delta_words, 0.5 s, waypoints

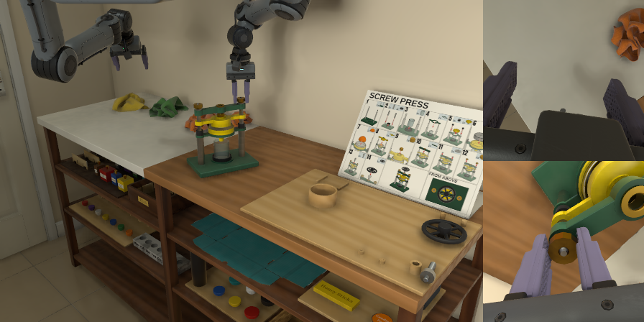R -9 414 1477, 0 100 1, -100 0 -5, 29. L -414 328 1654, -2 83 56, 100 -2 7, 94. Base. Camera 648, -1 40 92, 100 2 0

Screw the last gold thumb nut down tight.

R up 1 away 1 cw 3 open 10 L right 0 B500500500
